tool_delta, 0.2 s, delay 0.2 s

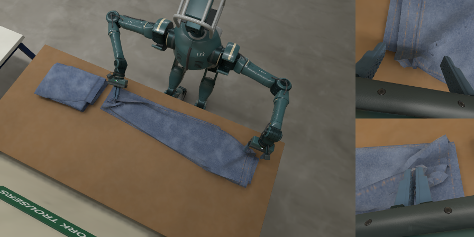R -391 1128 523, -23 57 -79, -96 -1 28, 5. L 424 1083 161, -12 95 -28, -91 0 42, 88. Base. Camera 1181, 0 95 32, 100 0 0

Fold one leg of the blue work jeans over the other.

R500501500500500500502 L498499504500497500500 B500500500
